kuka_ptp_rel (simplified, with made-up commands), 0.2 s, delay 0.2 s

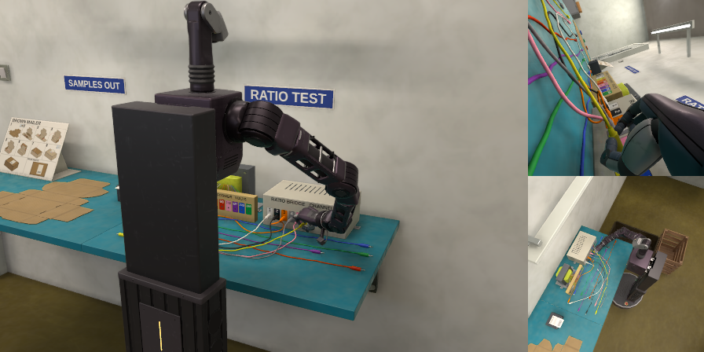R joints 51 32 -106 52 25 48 7, 517 -81 45, 51 49 -71, -5 84 54, 1, tips 17 29 91, 15 49 92, 5 38 53, -9 36 47, -18 35 43. Torso joints 792. Base. Camera -935 -717 724, 84 46 -30, 48 -88 0

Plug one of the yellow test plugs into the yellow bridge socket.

PTP_REL {A1 3.47, A2 0.39, A3 -2.96, A4 3.46, A5 -2.97, A6 -6.32, A7 0.62}
GRIP(0.0)
